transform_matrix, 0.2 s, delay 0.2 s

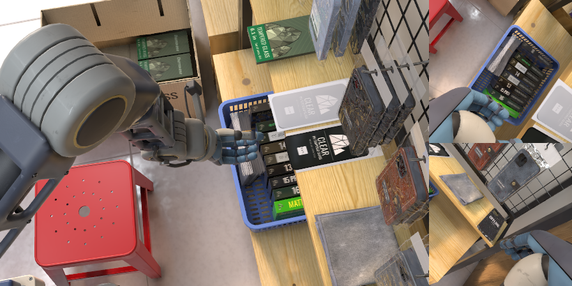R 563 -6 789, 0 0 -100, 100 0 0, 81, tips 13 -10 103, 18 89 104, 3 90 105, -11 90 102. L 683 415 656, 96 1 -27, 27 -11 96, 29, tips 12 -18 104, 17 -60 105, 3 -60 105, -10 -61 102. Camera 588 41 1553, 2 39 -92, 98 -18 -5
right matrix: 0.000 1.000 -0.002 0.563 1.000 0.000 -0.001 -0.006 -0.001 -0.002 -1.000 0.789; gripper: 0.081; thumb: 0.013 -0.010 0.103; index: 0.018 0.089 0.104; middle: 0.003 0.090 0.105; ring: -0.011 0.090 0.102
left matrix: 0.020 0.268 0.963 0.683 0.994 -0.108 0.009 0.415 0.107 0.957 -0.268 0.656; gripper: 0.029; thumb: 0.012 -0.018 0.104; index: 0.017 -0.060 0.105; middle: 0.003 -0.060 0.105; ring: -0.010 -0.061 0.102

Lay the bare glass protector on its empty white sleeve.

done
